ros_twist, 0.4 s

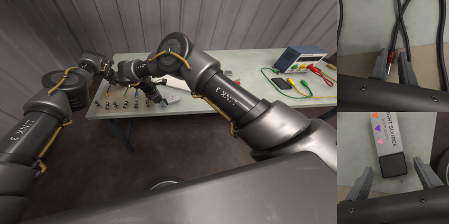R 592 -80 29, 9 -46 -88, -98 -18 0, 72. L 817 165 27, 44 -24 -86, -46 -89 0, 20. Camera 123 -16 532, 60 -13 -79, -21 -98 0

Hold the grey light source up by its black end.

right_twist: {linear: {x: 0.002, y: -0.013, z: -0.022}, angular: {x: 0.00, y: 0.00, z: 0.00}}
right_gripper: {position: 0.072}
left_twist: {linear: {x: 0.011, y: -0.006, z: -0.020}, angular: {x: 0.00, y: 0.00, z: 0.00}}
left_gripper: {position: 0.020}
